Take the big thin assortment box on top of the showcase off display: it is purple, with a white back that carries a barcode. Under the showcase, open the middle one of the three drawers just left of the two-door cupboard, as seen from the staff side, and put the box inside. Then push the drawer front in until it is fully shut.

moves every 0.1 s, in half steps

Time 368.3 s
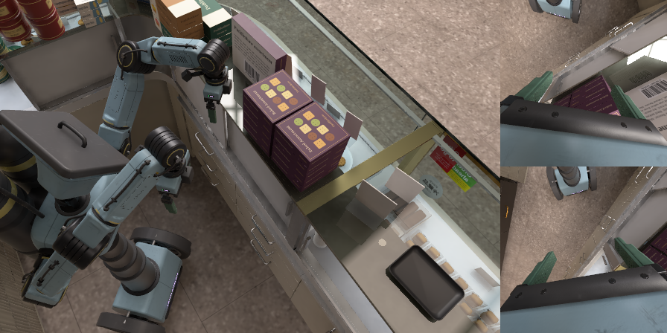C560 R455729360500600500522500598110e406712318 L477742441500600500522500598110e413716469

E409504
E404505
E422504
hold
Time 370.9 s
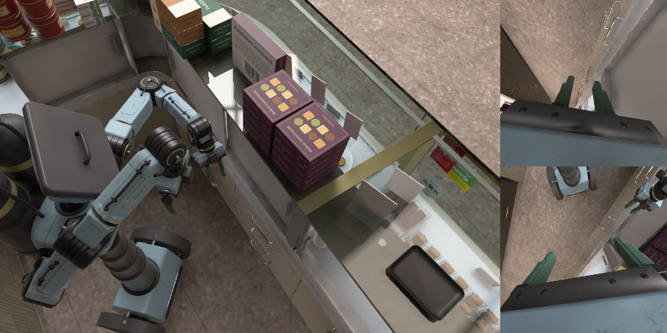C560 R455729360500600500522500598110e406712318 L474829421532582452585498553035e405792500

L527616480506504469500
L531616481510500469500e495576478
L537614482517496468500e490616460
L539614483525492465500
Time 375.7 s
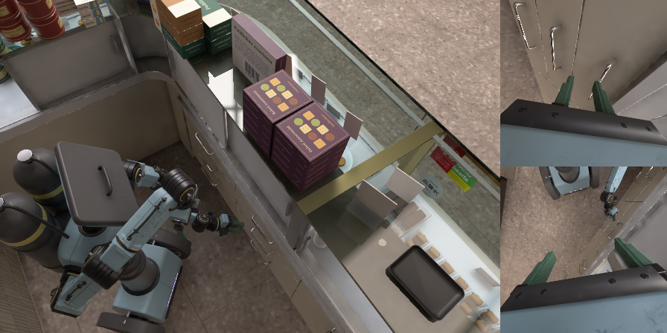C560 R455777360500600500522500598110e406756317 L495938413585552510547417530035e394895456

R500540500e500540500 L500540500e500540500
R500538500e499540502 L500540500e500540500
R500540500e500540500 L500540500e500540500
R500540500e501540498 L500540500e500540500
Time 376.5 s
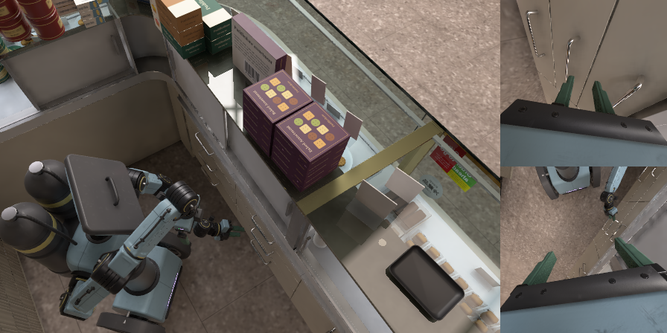C560 R455794360500600500522500598110e406774317 L495956413585552510547417530035e394912456

R500540500e500540500 L500538500e502540501
R500540500e500542500 L500538500e502540501
R500540500e500540500 L500540500e500540500
R500538500e499540502 L500538500e500540500
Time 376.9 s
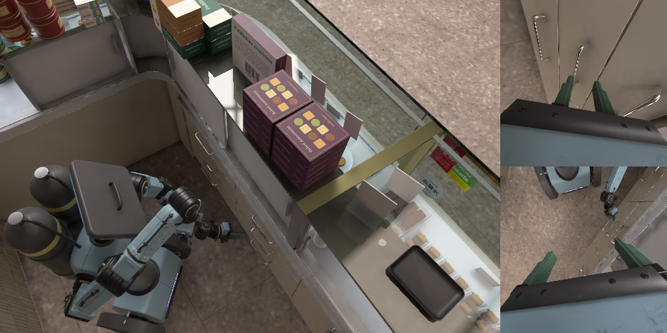C560 R455803360500600500522500598110e406782317 L495964413585552510547417530035e394921456

R500530500e500542509 L500530500e501538503
R499522502e501536512 L500522500e502532505
R500514500e501522507 L500514500e501520503
L500506500
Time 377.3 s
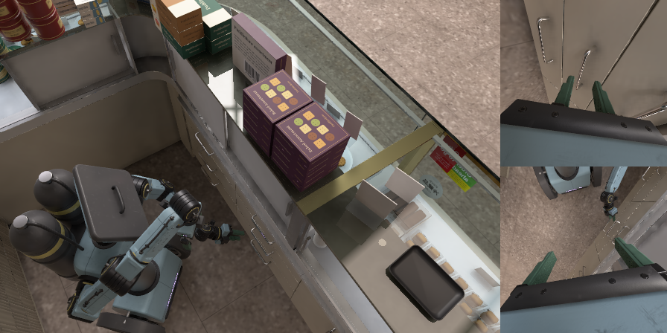C560 R455807360500600500522500598110e406790319 L495968413585552510547417530035e394928457

hold
R499502502
hold
hold
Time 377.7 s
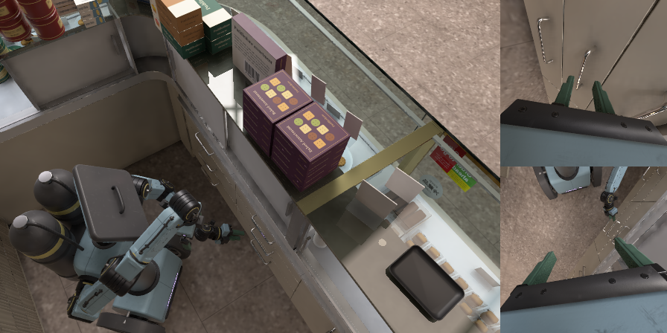C560 R455807360500600500522500598110e406790318 L495968413585552510547417530035e394927457

L513510500500500500497
L530520501
L547528500
L553532501
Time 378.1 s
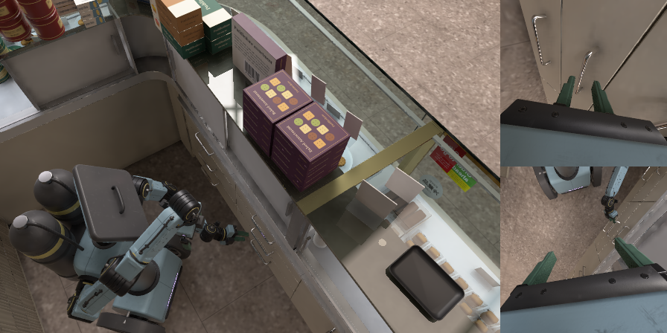C560 R455807360500600500522500598110e406790318 L503973413585552510547417531032e398928454

L551532500
L547530500
L538524500
L530518501
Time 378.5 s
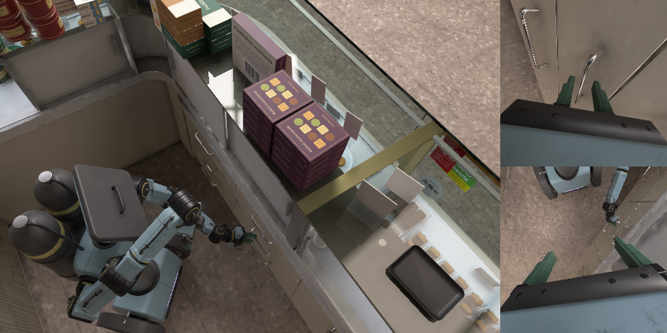C560 R455807360500600500522500598110e406790318 L512979414585552510547417531032e406928448

L526516501
L522514501
L513508501
hold
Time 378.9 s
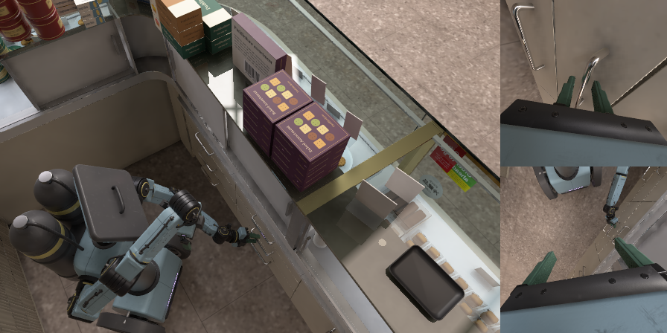C560 R455807360500600500522500598110e406790318 L516981414585552510547417531032e409928445

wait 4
L498500499
hold
hold
hold
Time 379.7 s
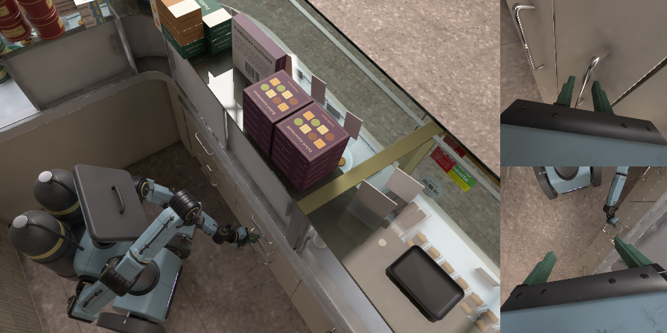C560 R455807360500600500522500598110e406790318 L516981414585552510547417531032e409928445

L500500500501500498468
hold
hold
hold
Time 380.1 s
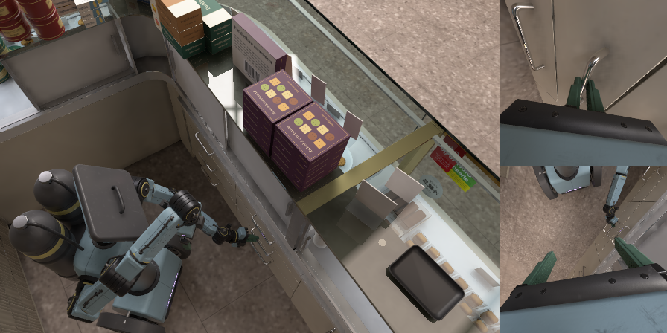C560 R455807360500600500522500598110e406790318 L516981414585551510547417530012e409928445

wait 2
L492500494
L478500485
L457500473
L441502461
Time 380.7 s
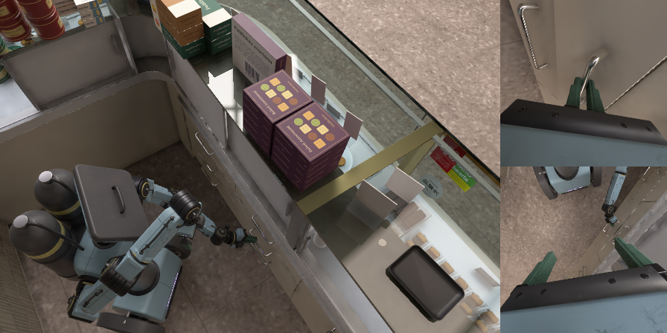C560 R455807360500600500522500598110e406790318 L512981411585551510547417530012e406929445

L430502456
L422502450
L415502447e450512490
L413500446499500502500e449512487
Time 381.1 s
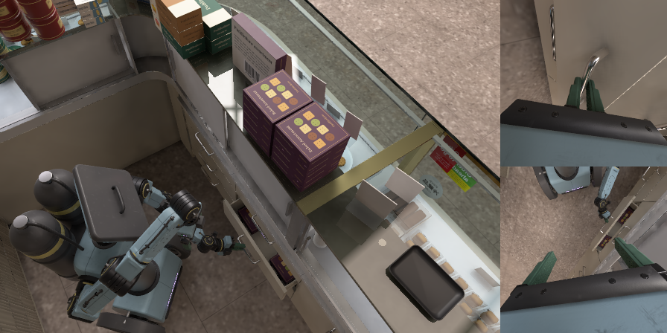C560 R455807360500600500522500598110e406790318 L496981401585551510546417530012e396932443

L415500447e447510482
L415500447e446508479
L413500446e447506477
L415500447e449504476
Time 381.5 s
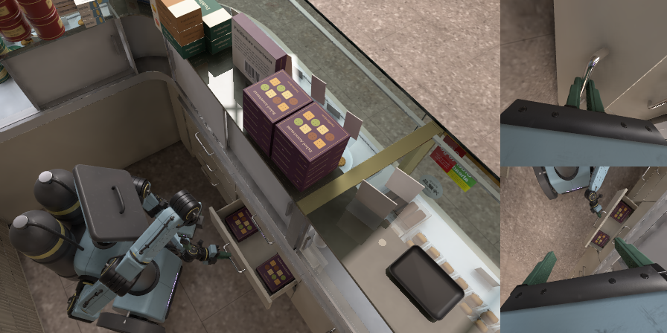C560 R455807360500600500522500598110e406790318 L478981389585551510546417530012e384934438

L416500447e452502475
L420500449
L426500454
L438500462
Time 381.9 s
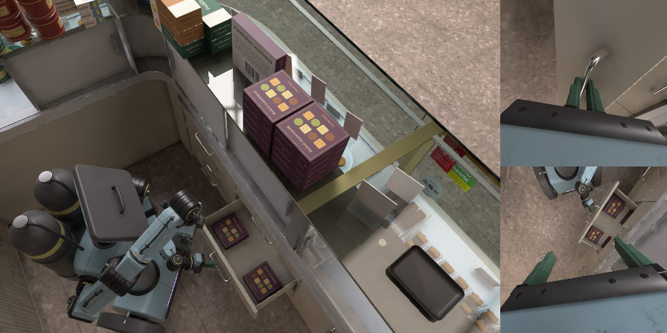C560 R455807360500600500522500598110e406790318 L461981378585551510547417530012e374934433

L454500472
L466500479
L478500485
L488500492
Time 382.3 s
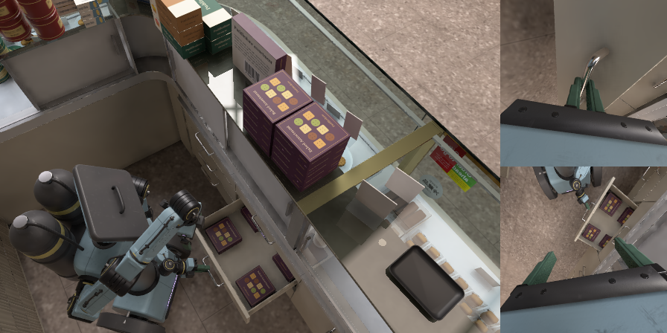C560 R455807360500600500522500598110e406790318 L453981373585551510547417530012e370934430

hold
hold
L498500499499500502528
hold
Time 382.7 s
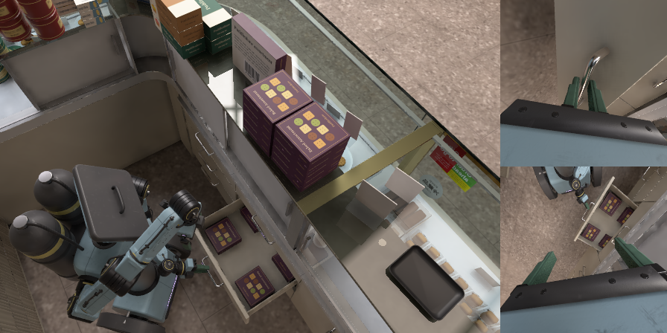C560 R455807360500600500522500598110e406790318 L452981373585552510547417530024e370934429

hold
hold
L500500500
L487490500
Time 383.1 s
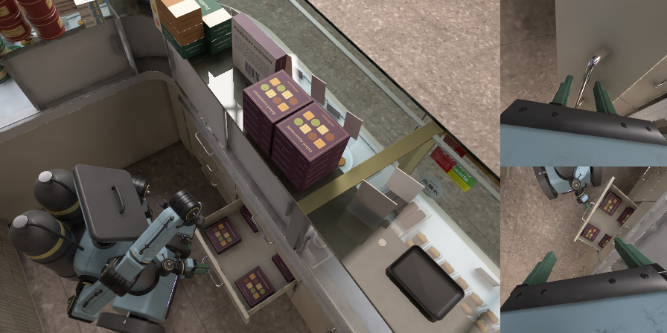C560 R455807360500600500522500598110e406790318 L452981373585552510547417530040e369934429

L472478498
L472456498e484496515
L477436498e504500524
L485430499e518502524
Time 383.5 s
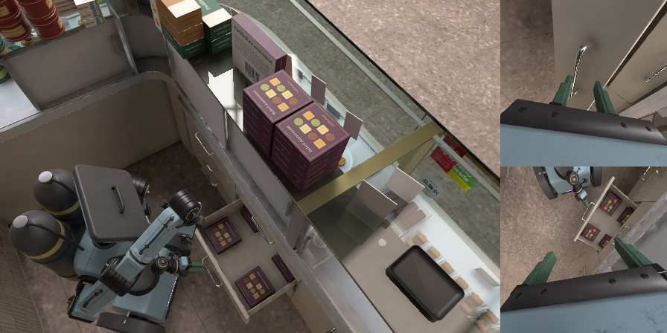C560 R455807360500600500522500598110e406790318 L446970372585552510547417530040e367933433

L494432499e521502517
L500448500e514500509
L500464500e504500502
L500482500
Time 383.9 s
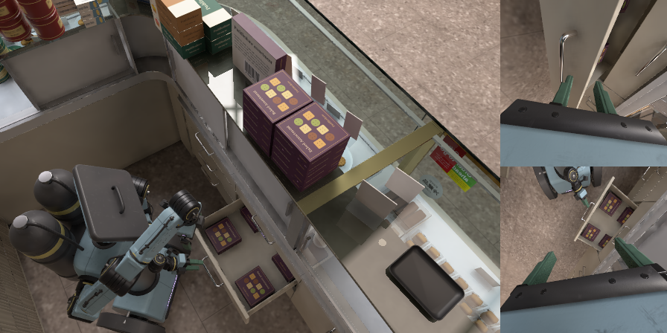C560 R455807360500600500522500598110e406790318 L446960372585552510547417530040e370933435

L500494500
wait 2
L500500500
R500496500 L500496500
R500488500e500488500 L500488500e500488500
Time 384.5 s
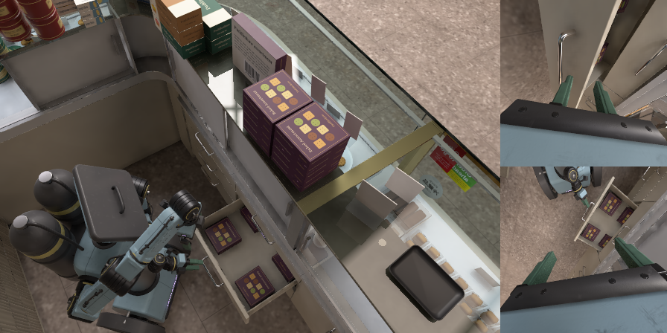C560 R455807360500600500522500598110e406790319 L446959372585552510547417530040e370933435

R500478500e501476498 L500478500e502476501
R500470500e499466497 L500470500e502466501
R500464500e500462500 L500464500e500462500
R500454500e500460504 L500456500e498458499
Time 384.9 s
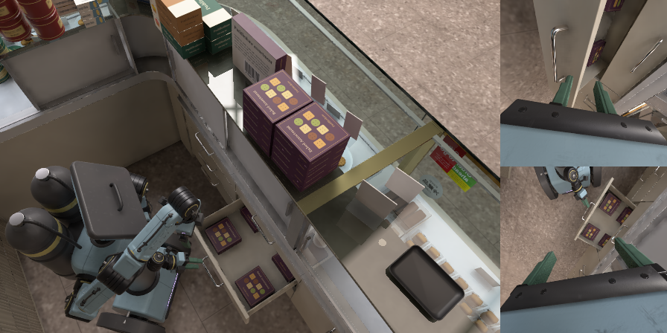C560 R455800360500600500522500598110e406783319 L446953372585552510547417530040e370927435

R500448500e495458515 L500448500e498458499
R500452500e492456516 L500450500e500458500
R500458500e497458505 L500458500e500460500
R500460500e500460500 L500460500e500460500
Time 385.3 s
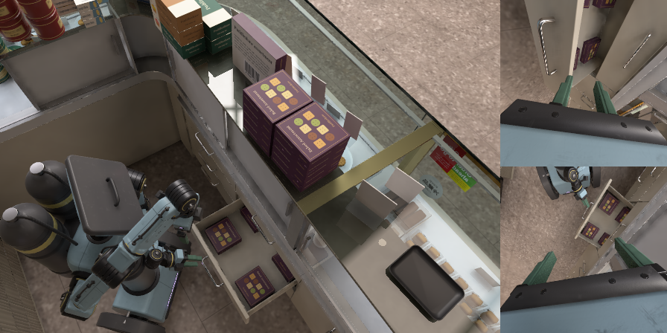C560 R455790360500600500522500598110e405774321 L446943372585552510547417530040e370918435

R500460500e498460504 L500460500e500460500
R500460500e501460498 L500460500e500460500
R500460500e500458500 L500460500e500460500
R501462498e501460498 L500462500e500460500
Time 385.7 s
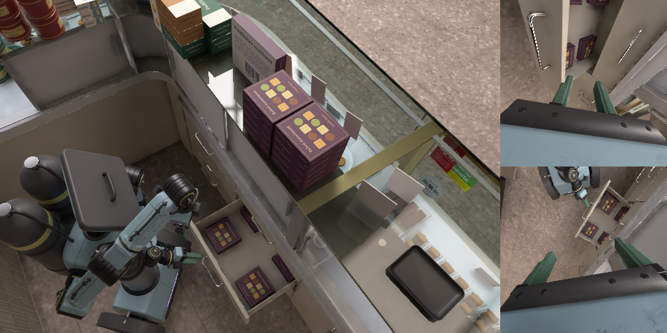C560 R455781360500600500522500598110e405765321 L446934372585552510547417530040e370909435

R500460500e502460496 L500462500e500460500
R500460500e499460502 L500460500e500460500
R500460500e499460502 L500460500e500460500
R499460502e501460498 L500460500e500460500
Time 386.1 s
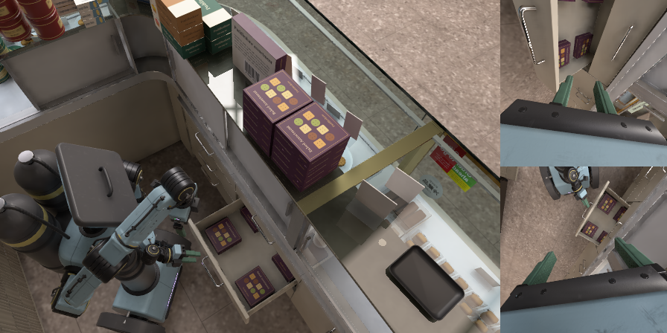C560 R455772360500600500522500598110e405757321 L446925372585552510547417530040e370900435

R500458500e499458502 L500458500e500460500
R501460498e500458500 L500460500e500458500
R500458500e499458502 L500460500e500460500
R500458500e498458504 L500458500e500460500
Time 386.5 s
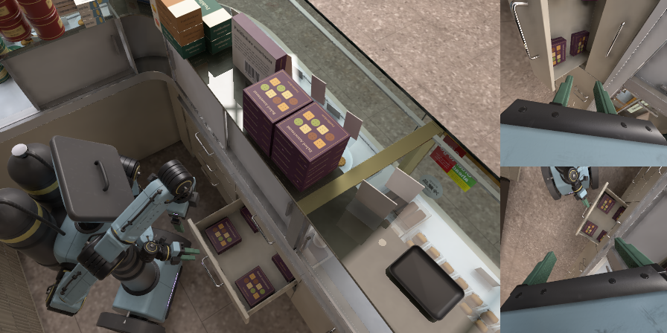C560 R455764360500600500522500598110e405748321 L446917372585552510547417530040e370891435

R500460500e503460495 L500460500e500458500
R499460502e500460500 L500460500e500458500
R503460499e499458502 L500460500e500458500
R500458500e500458500 L500458500e500458500
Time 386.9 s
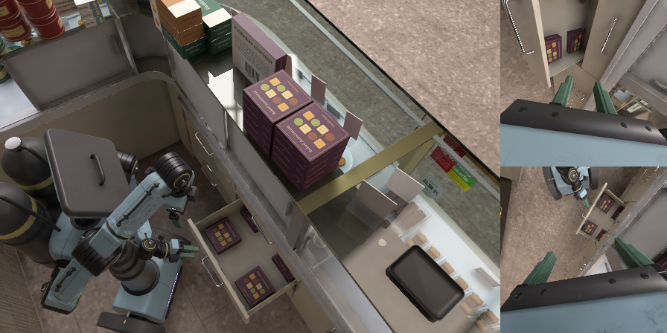C560 R455754360500600500522500598110e404738321 L446907372585552510547417530040e370882435

R500458500e501460498 L500458500e500458500
R500458500e500458500 L500458500e500458500
R500458500e500458500 L500458500e500458500
R500460500e502460496 L500460500e500458500
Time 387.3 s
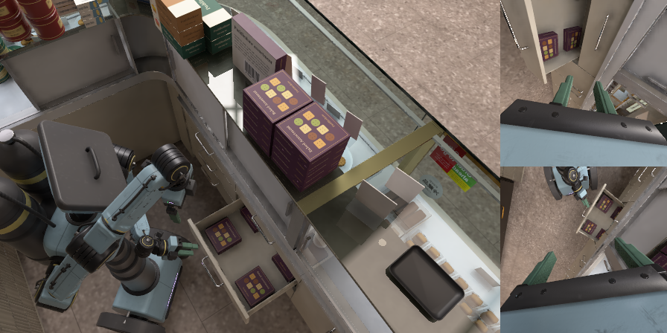C560 R455745360500600500522500598110e405729321 L446898372585552510547417530040e370873435

R500464500e509462486 L500464500e502458501
R500472500e508460479 L500472500e502458501
R500480500e501470487 L500480500e502470501
R500490500e499486497 L500490500e500488500
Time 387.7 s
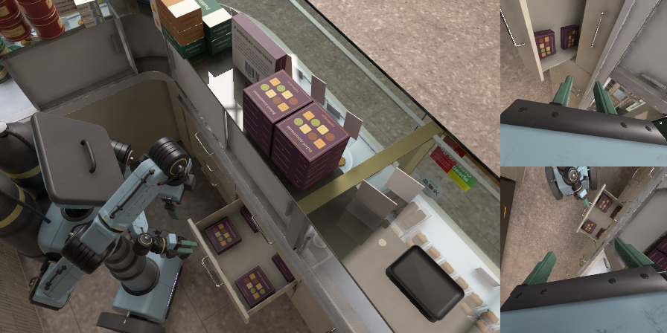C560 R455739360500600500522500598110e406721318 L446892372585552510547417530040e370865435

hold
hold
R500496500 L500496500
R500490500e500492500 L500490500e500492500
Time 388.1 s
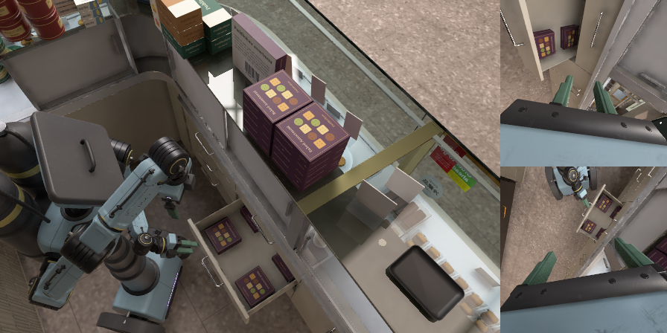C560 R455738360500600500522500598110e406721319 L446891372585552510547417530040e370865435

R500482500e501482498 L500482500e500482500
R500474500e499472497 L500474500e500472500
R500466500e500464500 L500466500e500466500
R500458500e499460502 L500458500e500460500
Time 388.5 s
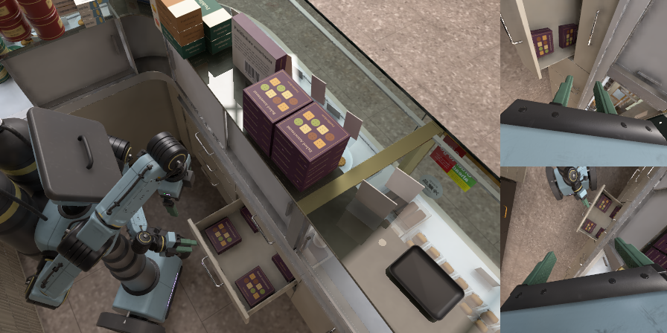C560 R455733360500600500522500598110e406716319 L446885372585552510547417530040e370859435

R500452500e501460507 L500452500e500458500
R500448500e491456518 L500448500e500458500
R500450500e490454517 L500450500e500458500
R499456502e496456505 L500456500e500458500
